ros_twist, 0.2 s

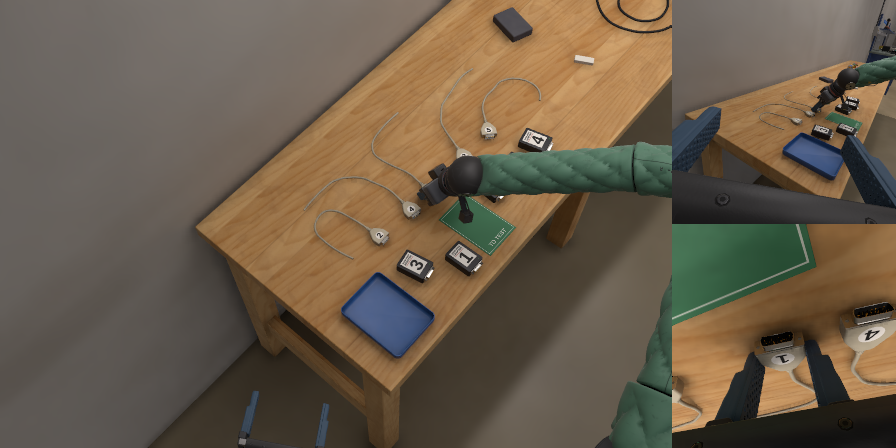R 769 -587 17, 52 -9 -85, 17 99 0, 38. L 574 50 272, 55 -83 -7, -84 -54 -11, 110. Camera 199 222 1483, 39 -34 -85, -73 -67 -7

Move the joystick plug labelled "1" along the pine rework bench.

right_twist: {linear: {x: 0.002, y: -0.001, z: 0.025}, angular: {x: 0.01, y: 0.01, z: 0.00}}
right_gripper: {position: 0.028}
left_twist: {linear: {x: 0.000, y: 0.000, z: 0.000}, angular: {x: 0.00, y: 0.00, z: 0.00}}
left_gripper: {position: 0.110}
